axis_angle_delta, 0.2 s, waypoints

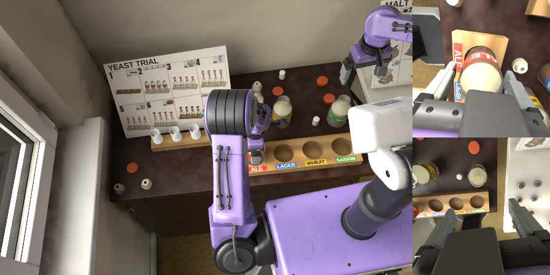R 500 -220 285, 0 0 -100, 0 -100 0, 94. L 424 116 94, 0 0 -100, 99 -15 0, 86. Base. Camera -92 247 1193, 47 2 -88, -17 -98 -11

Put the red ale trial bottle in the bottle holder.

right position: 0.0 0.0 0.0
left position: 0.0 0.0 3.5; rotation: 0.03 0.00 -1.00 0.5
base: 0.0 0.0 0.0
